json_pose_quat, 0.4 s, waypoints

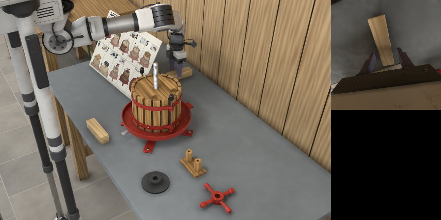R 797 103 46, -2 0 -100, -7 -100 0, 60. Base. Camera -100 -1236 1048, 42 67 -61, 85 -53 0
{"arm": {"position": [0.797, 0.103, 0.046], "rotation": [0.001, -0.999, 0.034, 0.010], "gripper": 0.060}, "base": [0.000, 0.000, 0.000]}

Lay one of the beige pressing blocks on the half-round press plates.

{"arm": {"position": [0.797, 0.104, 0.029], "rotation": [0.001, -0.999, 0.033, 0.008]}}
